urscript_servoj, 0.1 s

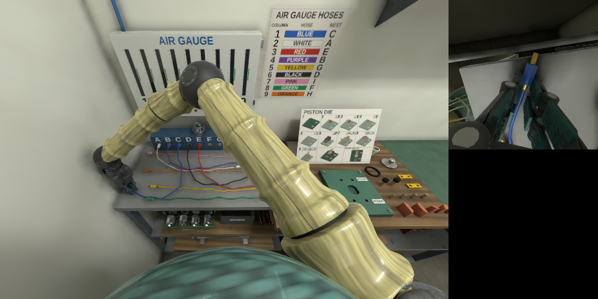R joints 108 -17 51 81 -61 -50 28, 637 349 882, 2 4 -100, 81 -59 0, 14. Torso joints 711. Base. Camera 131 -16 1563, 70 -14 -70, -19 -98 0
servoj([1.8905, -0.2969, 0.8971, 1.4142, -1.0624, -0.8776, 0.4883])
rq_move(224)
set_torso([0.711])
set_base([0.000, 0.000, 0.0000])

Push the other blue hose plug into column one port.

servoj([1.9507, -0.2674, 0.9217, 1.4592, -1.0328, -0.8939, 0.5078])
rq_move(254)
set_base([0.000, 0.000, 0.0003])
